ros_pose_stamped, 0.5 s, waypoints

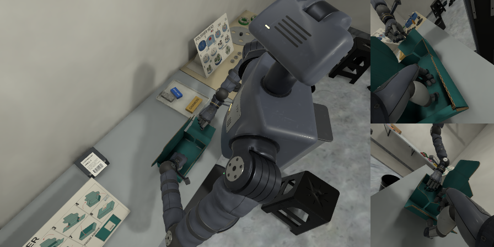R 187 -200 85, 15 35 -93, 35 86 38, 30, tips 16 16 107, 16 78 107, 6 44 74, -10 40 67, -21 39 60. L 271 34 18, 7 -3 -100, 38 93 0, 24, tips 14 -28 124, 21 -66 125, 4 -67 125, -13 -67 121, -28 -70 109. Base. Camera 219 408 1077, 7 -52 -85, -97 -23 6
right_pose: {position: {x: 0.1867, y: -0.2002, z: 0.0850}, orientation: {x: 0.191, y: 0.962, z: 0.189, w: 0.039}}
right_gripper: {position: 0.0295}
right_thumb: {thumb_x: 0.0158, thumb_y: 0.0163, thumb_z: 0.1067}
right_index: {index_x: 0.0163, index_y: 0.0780, index_z: 0.1072}
right_middle: {middle_x: 0.0064, middle_y: 0.0437, middle_z: 0.0742}
right_ring: {ring_x: -0.0099, ring_y: 0.0402, ring_z: 0.0665}
right_little: {little_x: -0.0213, little_y: 0.0390, little_z: 0.0598}
left_pose: {position: {x: 0.2709, y: 0.0342, z: 0.0176}, orientation: {x: 0.192, y: 0.981, z: -0.008, w: 0.036}}
left_gripper: {position: 0.0239}
left_thumb: {thumb_x: 0.0144, thumb_y: -0.0278, thumb_z: 0.1241}
left_index: {index_x: 0.0210, index_y: -0.0663, index_z: 0.1249}
left_middle: {middle_x: 0.0043, middle_y: -0.0670, middle_z: 0.1254}
left_ring: {ring_x: -0.0129, ring_y: -0.0674, ring_z: 0.1212}
left_little: {little_x: -0.0281, little_y: -0.0701, little_z: 0.1094}
base: {forward: 0.0000, left: 0.0000, turn_left: 0.000}

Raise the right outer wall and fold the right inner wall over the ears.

right_pose: {position: {x: 0.2170, y: -0.1295, z: 0.1237}, orientation: {x: 0.193, y: 0.966, z: 0.167, w: 0.031}}
right_gripper: {position: 0.0291}
right_thumb: {thumb_x: 0.0157, thumb_y: 0.0170, thumb_z: 0.1058}
right_index: {index_x: 0.0163, index_y: 0.0781, index_z: 0.1072}
right_middle: {middle_x: 0.0059, middle_y: 0.0437, middle_z: 0.0743}
right_ring: {ring_x: -0.0100, ring_y: 0.0407, ring_z: 0.0663}
right_little: {little_x: -0.0207, little_y: 0.0390, little_z: 0.0598}
left_pose: {position: {x: 0.2689, y: 0.0381, z: 0.0046}, orientation: {x: 0.190, y: 0.981, z: -0.002, w: 0.035}}
left_gripper: {position: 0.0387}
left_thumb: {thumb_x: 0.0204, thumb_y: -0.0218, thumb_z: 0.1251}
left_index: {index_x: 0.0209, index_y: -0.0843, index_z: 0.1268}
left_middle: {middle_x: 0.0043, middle_y: -0.0674, middle_z: 0.1250}
left_little: {little_x: -0.0280, little_y: -0.0700, little_z: 0.1093}
base: {forward: 0.0001, left: 0.0000, turn_left: 0.000}
